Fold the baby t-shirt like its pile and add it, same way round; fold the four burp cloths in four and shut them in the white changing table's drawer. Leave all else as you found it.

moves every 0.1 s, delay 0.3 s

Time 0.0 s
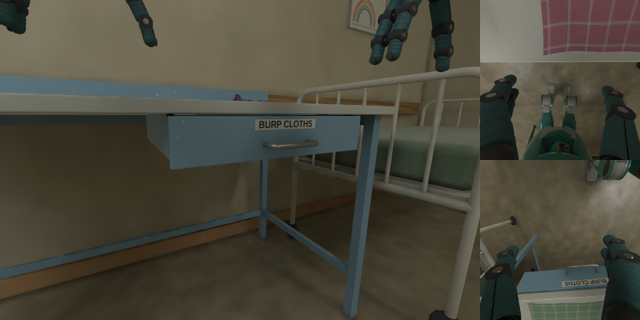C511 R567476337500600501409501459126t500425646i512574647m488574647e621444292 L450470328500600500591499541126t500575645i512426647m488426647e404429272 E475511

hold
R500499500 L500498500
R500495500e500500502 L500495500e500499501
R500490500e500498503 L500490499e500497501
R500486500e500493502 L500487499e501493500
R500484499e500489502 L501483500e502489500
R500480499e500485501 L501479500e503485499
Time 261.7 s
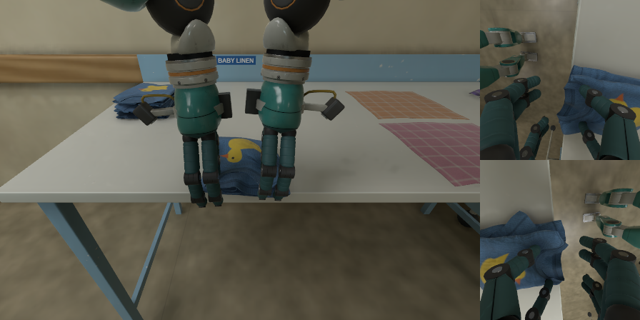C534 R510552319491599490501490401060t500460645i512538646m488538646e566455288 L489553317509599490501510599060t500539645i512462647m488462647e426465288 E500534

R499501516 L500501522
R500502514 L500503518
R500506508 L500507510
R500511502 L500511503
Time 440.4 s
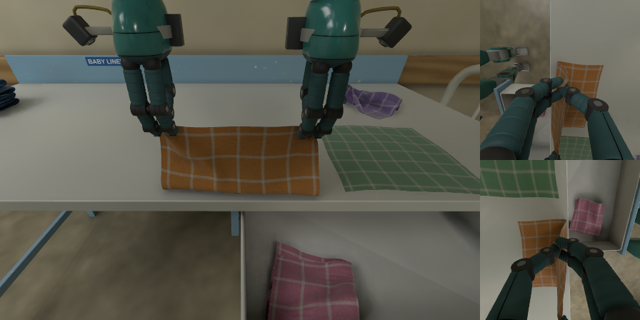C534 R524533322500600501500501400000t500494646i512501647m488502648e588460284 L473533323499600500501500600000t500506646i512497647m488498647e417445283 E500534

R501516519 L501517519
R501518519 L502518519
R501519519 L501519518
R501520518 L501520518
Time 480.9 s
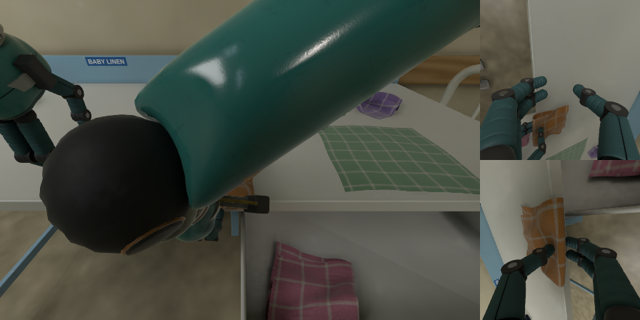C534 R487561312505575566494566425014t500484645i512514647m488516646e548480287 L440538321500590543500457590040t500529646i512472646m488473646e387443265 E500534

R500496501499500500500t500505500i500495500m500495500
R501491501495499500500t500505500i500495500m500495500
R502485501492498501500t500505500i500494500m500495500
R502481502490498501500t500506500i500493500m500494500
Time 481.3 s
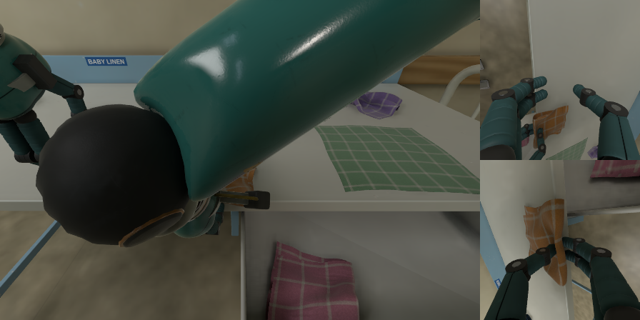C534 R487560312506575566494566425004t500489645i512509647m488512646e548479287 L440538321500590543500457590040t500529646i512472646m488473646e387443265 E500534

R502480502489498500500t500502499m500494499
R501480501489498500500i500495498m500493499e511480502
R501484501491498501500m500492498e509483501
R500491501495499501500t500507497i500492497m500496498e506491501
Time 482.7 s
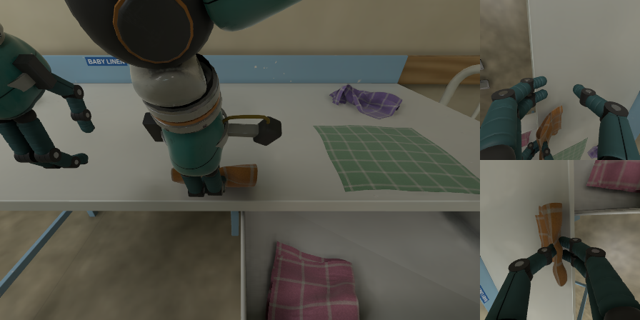C534 R488548313501588548497548412000t500490647i512506648m488507647e557467289 L440538321500590543500457590040t500529646i512472646m488473646e387443265 E500534

R508472495489492500500
R508476495488492500500
R509483495489492499500
R513492495493489497500
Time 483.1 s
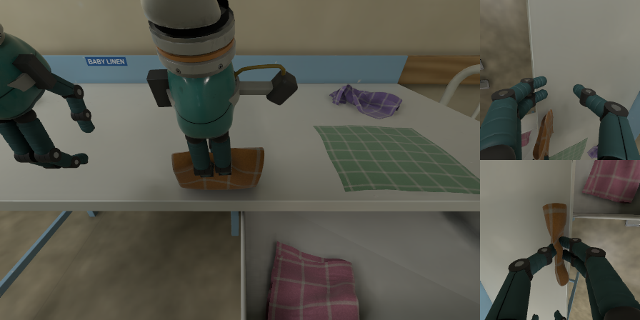C534 R491538311498593536506536407000t500490647i512506648m488507647e562461289 L440538321500590543500457590040t500529646i512472646m488473646e387443265 E500534

R517498494497486496500
R521501492498484496500
R525501491498483496500
R529501491498484496500
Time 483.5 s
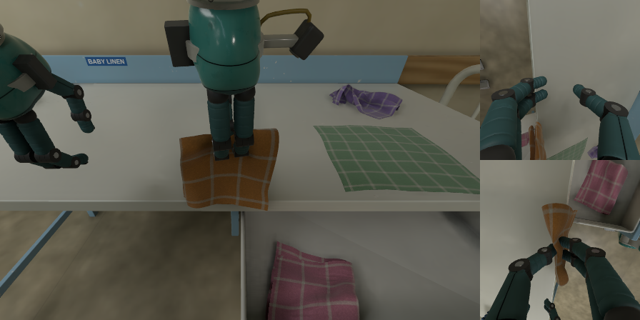C534 R496532309496597524522524405000t500490647i512506648m488507647e569456288 L440538321500590543500457590040t500529646i512472646m488473646e387443265 E500534

R532501490498484496500e530493491
R535502489498484497500e532492489
R538502490498484497500
R540503490498483496500
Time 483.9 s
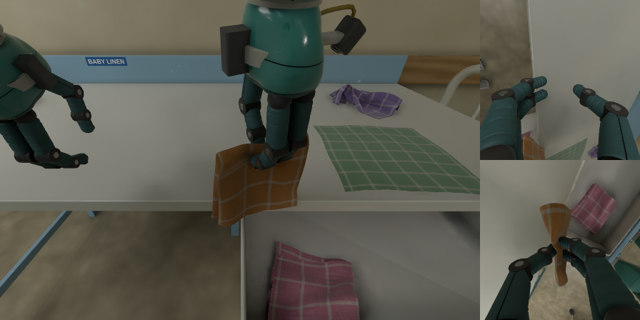C534 R507532305497598521546520413000t500490647i512505648m488507647e579455286 L440538321500590543500457590040t500529646i512472646m488473646e387443265 E500534

R541502490499483496500
R543503490499484496500
R543503490498484496500
R543503491498484496500e533493474
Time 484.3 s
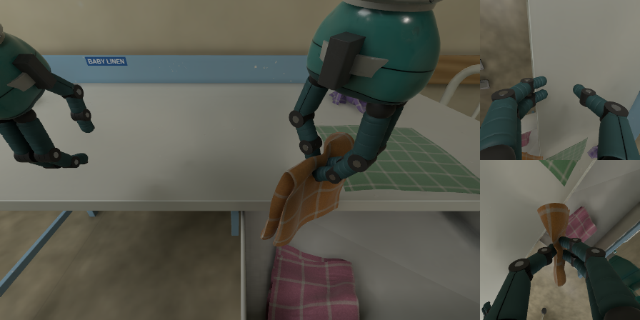C534 R524533301497598519567516428000t500490647i512505648m488507647e594452280 L440538321500590543500457590040t500529646i512472646m488473646e387443265 E500534

R543504492498484496500e531493472
R542503493498483496500e530494471
R541504493498483496500e527496472
R540505494498484496500e525497472
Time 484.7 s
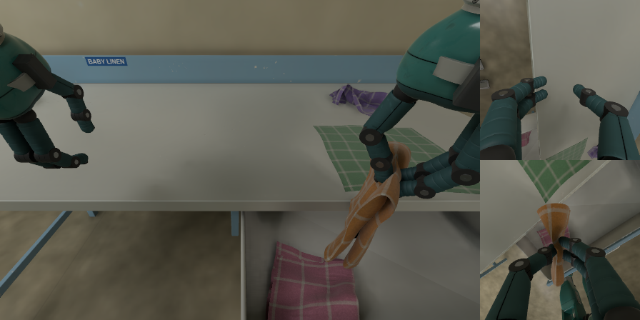C534 R543535297498599517583511446000t500490647i512505648m488507647e610450269 L440538321500590543500457590040t500529646i512472646m488473646e387443265 E500534

R538505496499484496500e521497473
R537506497499487493500e514497480
R537510498498490490500e509500488
R537513499498491489500e506502492
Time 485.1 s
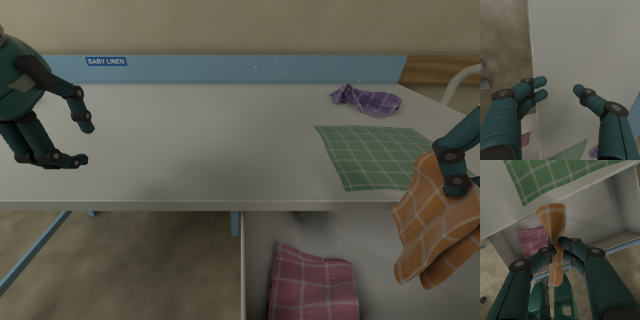C534 R561536294500599515595505468000t500490647i512505648m488507647e622448257 L440538321500590543500457590040t500529646i512472646m488473646e387443265 E500534

R537516500498491489500e506504493
R536518500498491489500e505505495
R535519499499491489500e503506497
R532517500499491489500
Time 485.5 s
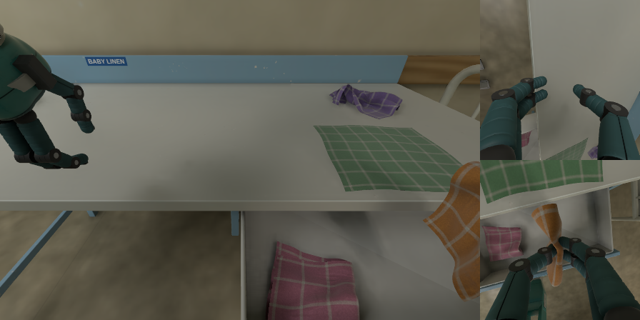C534 R578541293512598513598490483000t500490647i512505648m488507647e627448250 L440538321500590543500457590040t500529646i512472646m488473646e387443265 E500534

R528514500499492489500 L500500500
R516509500499495493500
R505503500
hold
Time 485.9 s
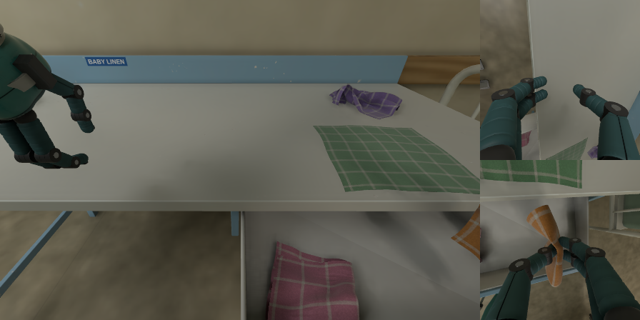C534 R593549294526595514596474497000t500490647i512505648m488507647e628451249 L440538321500590543500457590040t500529646i512472646m488473646e387443265 E500534

hold
hold
hold
hold
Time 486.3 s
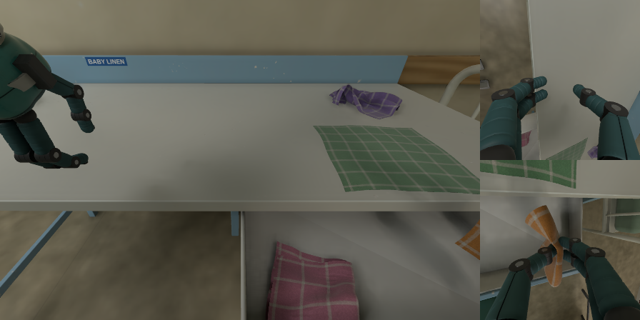C534 R596551294530594514595470500000t500490647i512505648m488507647e628452249 L440538321500590543500457590040t500529646i512472646m488473646e387443265 E500534

hold
hold
hold
hold
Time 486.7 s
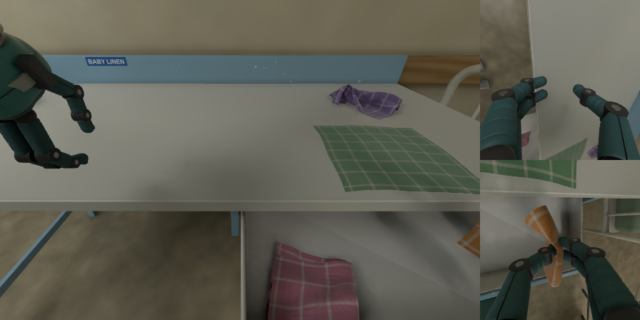C534 R596551293530594514595470500000t500490647i512505648m488507647e628452249 L440538321500590543500457590040t500529646i512472646m488473646e387443265 E500534

hold
hold
hold
hold
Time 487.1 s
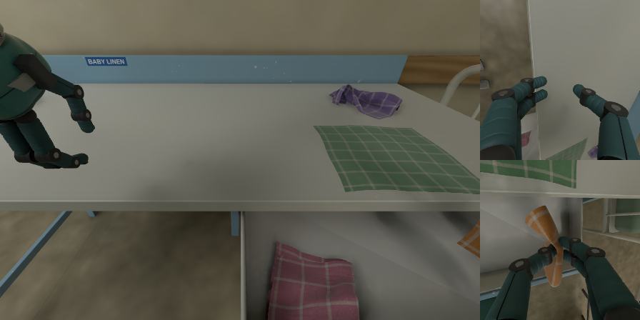C534 R596551294530594514595470500000t500490647i512505648m488507647e628452249 L440538321500590543500457590040t500529646i512472646m488473646e387443265 E500534

hold
hold
hold
hold
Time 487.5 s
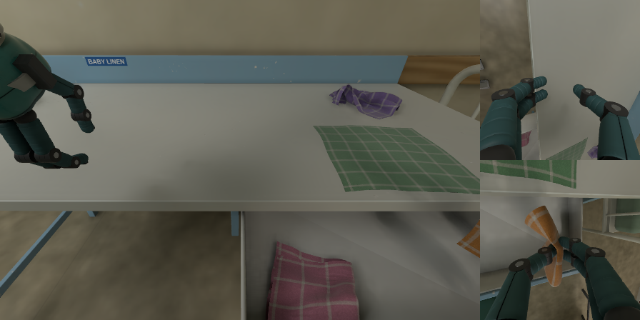C534 R596551294530594514595470500000t500490647i512505648m488507647e628452249 L440538321500590543500457590040t500529646i512472646m488473646e387443265 E500534

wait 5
R492501500500500507500
R484502500500500513500
R480503500500500516500
R479504500500500516500
R478504501501500516500
R478504501501500516500
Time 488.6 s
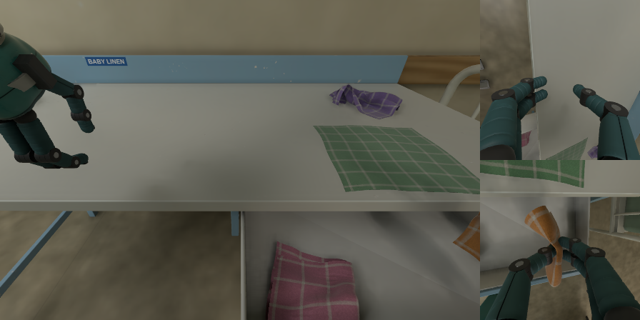C534 R592551294521597514598479500000t500490647i512505648m488507647e629452247 L440538321500590543500457590040t500529646i512472646m488473646e387443265 E500534

R479505500500500516500
R481505501500500516500
R484505501500500516500
R487506500500500516500e502502496
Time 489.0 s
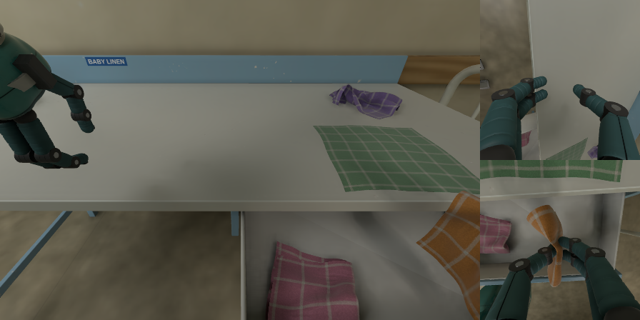C534 R582553294497599515600503500000t500490647i512505648m488507647e631453244 L440538321500590543500457590040t500529646i512472646m488473646e387443265 E500534

R490508500500500513500
R492509501500500510500
R494513500500501508500
R495514500500501507500
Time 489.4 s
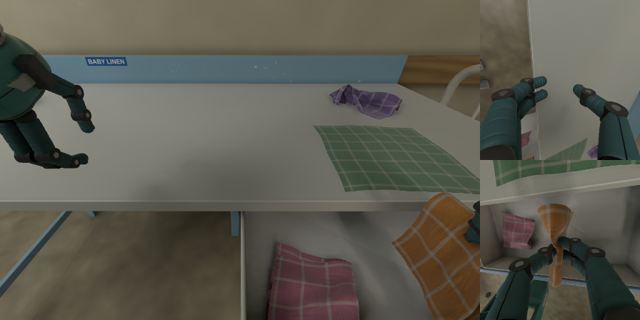C534 R574555294474595515596526500000t500490647i512505648m488506647e632454242 L440538321500590543500457590040t500529646i512472646m488473646e387443265 E500534

R495513500500500507500
R496511500500499507500
R498507500501500505500
Rm500487494
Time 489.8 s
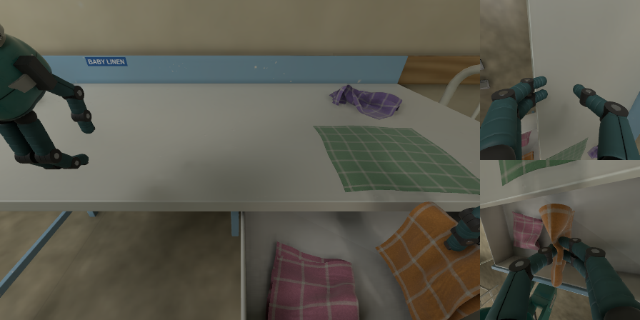C534 R571560294462591515592539499000t500490647i512505648m488506647e632458243 L440538321500590543500457590040t500529646i512472646m488473646e387443265 E500534

R500500500500500500500
hold
hold
hold
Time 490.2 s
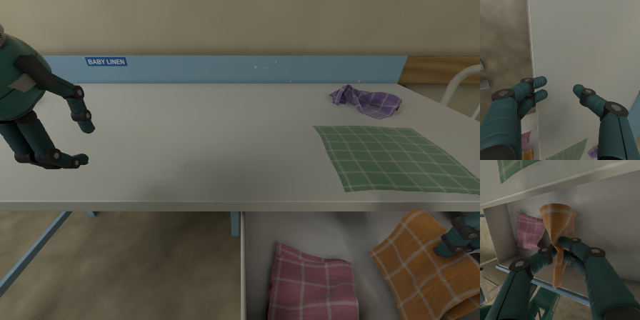C534 R570563294455588516589545500000t500490647i512505648m488506647e632461243 L440538321500590543500457590040t500529646i512472646m488473646e387443265 E500534

hold
hold
hold
hold
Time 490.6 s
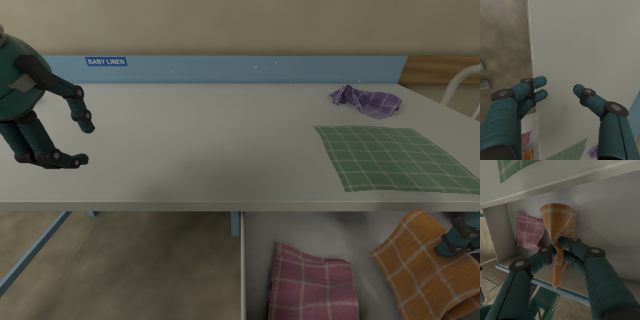C534 R570563294456588515589545500000t500490647i512505648m488506647e632461243 L440538321500590543500457590040t500529646i512472646m488473646e387443265 E500534

hold
hold
R500501500
R504506500500500501500
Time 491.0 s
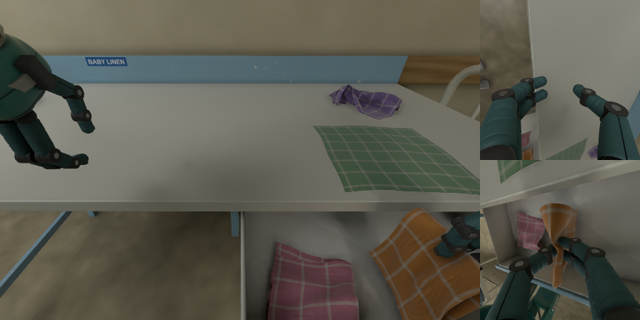C534 R570563294456588515589545500000t500490647i512505648m488506647e632461243 L440538321500590543500457590040t500529646i512472646m488473646e387443265 E500534

R510511500
R513514500500500501500
R513515499500500502500
R513515499
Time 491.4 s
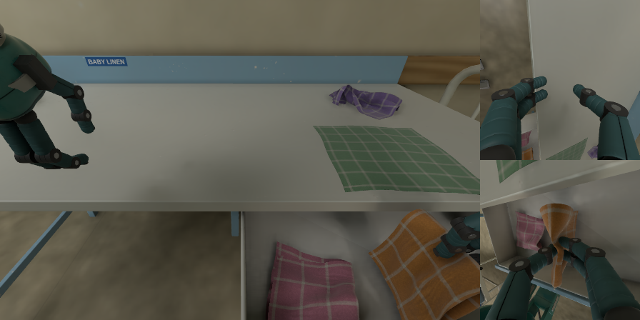C534 R571564294455588515589545500000t500490647i512505648m488506647e632462243 L440538321500590543500457590040t500529646i512472646m488473646e387443265 E500534

R514515500500500501500
R514514500500500500500
R515513499500500499500
R515512500500500498500
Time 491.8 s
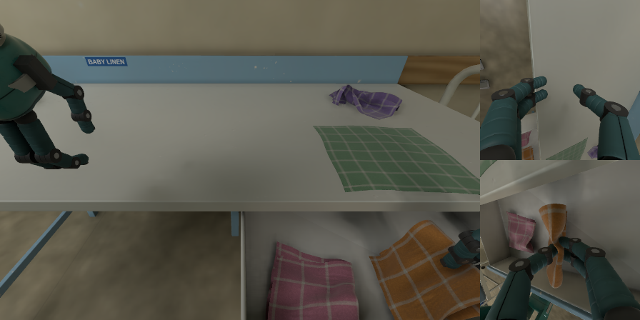C534 R576571294453587515588547500000t500490647i512505648m488506647e633466241 L440538321500590543500457590040t500529646i512472646m488473646e387443265 E500534

R516512500500500498500
R515510500500500498500
R514509500500500498500
R513507500500500496500
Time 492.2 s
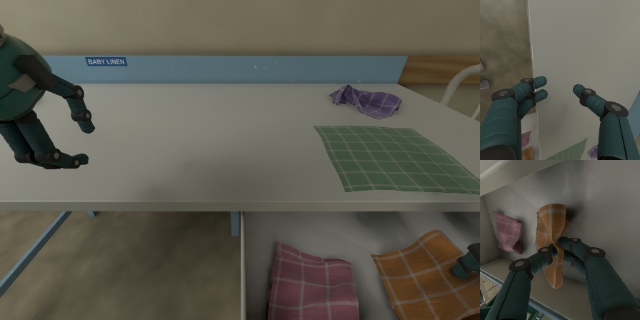C534 R583577294454588515589546500000t500490647i512505648m488506647e634470240 L440538321500590543500457590040t500529646i512472646m488473646e387443265 E500534

R513505500500500494500
R512503500500500493500
R512503500500500492500e497491507
R510502500500500492500e497491508
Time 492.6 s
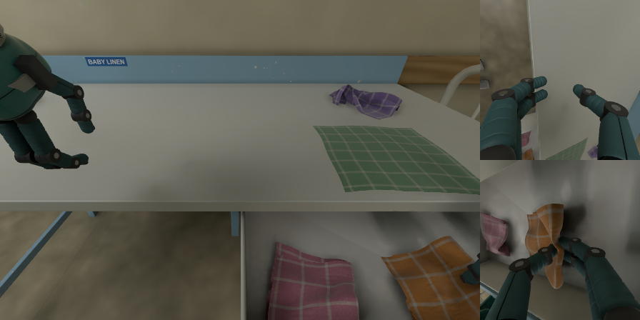C534 R589581294458590515590543500000t500490647i512505648m488506647e634472240 L440538321500590543500457590040t500529646i512472646m488473646e387443265 E500534

R509502500500500493500e497493507
hold
hold
hold
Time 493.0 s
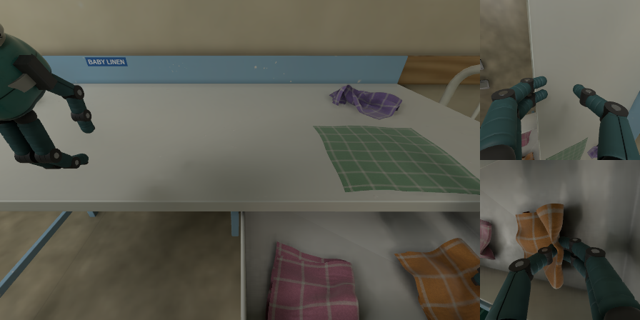C534 R594582294468594515595532500000t500490647i512505648m488506647e633469242 L440538321500590543500457590040t500529646i512472646m488473646e387443265 E500534

hold
R503500500500500498500
R505501500500500495500
R506501500500500494500
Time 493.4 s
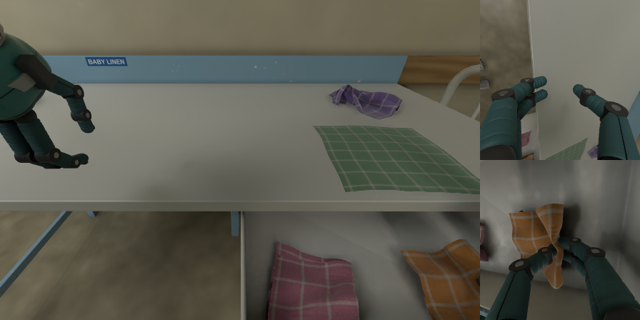C534 R596582294471595515596529500000t500490647i512505648m488506647e632468243 L440538321500590543500457590040t500529646i512472646m488473646e387443265 E500534

R505501500500500495500t500518491i500484492
R502500501500500497500t500513493i500489494m500492495
R499499501t500506497i500497497m500497498
R498499500t500495499i500509498m500508500
